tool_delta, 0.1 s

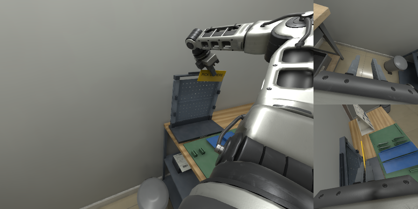R 298 113 567, 66 71 24, 24 10 -97, 2. L -525 395 -147, -29 67 69, 92 0 39, 35. Base. Head -48 28. Camera 520, 0 47 88, 100 0 0

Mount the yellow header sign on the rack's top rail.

R527471462500505492498 L500500500 B500500500
